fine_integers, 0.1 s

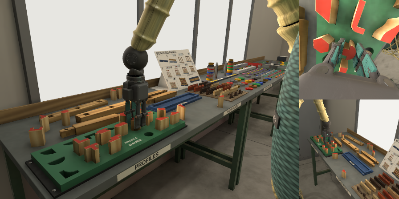R 621 -113 53, 1 0 -100, -94 34 0, 33. Base. Camera 300 518 354, 37 -88 -29, -92 -39 1
62059,-11316,5303,-18071,25633,-20,3335,0,0,0

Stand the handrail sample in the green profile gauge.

62075,-11334,5481,-18070,25626,-32,4613,3,0,-3
